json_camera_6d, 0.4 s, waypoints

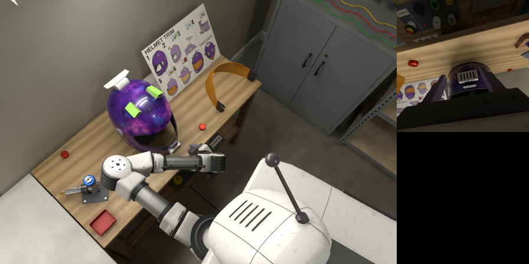R -55 92 1310, -55 -9 83, -66 66 -36, 78. Base. Camera 2083, 5 -44 -89
{"arm": {"position": [-0.055, 0.092, 1.310], "rotation": [0.521, 0.743, 0.421, -0.656, 0.664, -0.358], "gripper": 0.078}, "base": [0.000, 0.000, 0.000]}

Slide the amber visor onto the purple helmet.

{"arm": {"position": [-0.054, 0.092, 1.310], "rotation": [0.519, 0.744, 0.421, -0.657, 0.662, -0.360], "gripper": 0.078}, "base": [-0.009, -0.029, 0.000]}
